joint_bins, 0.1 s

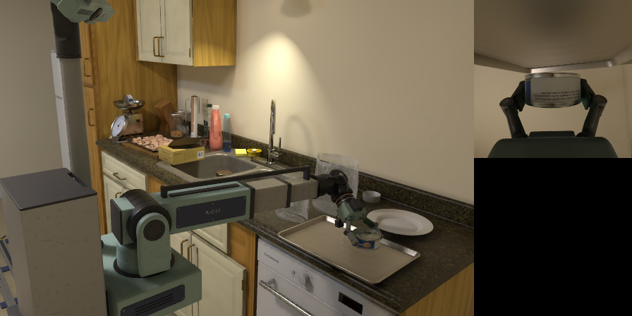R joints 7 88 120 100 -55 -95 -84, 676 -269 972, -21 -80 -56, 97 -26 0, 83. Torso joints 631. Base. Camera -373 -925 1568, 60 75 -28, 79 -62 1

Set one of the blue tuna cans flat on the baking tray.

128 125 128 128 127 129 130 196 128 128 128 128
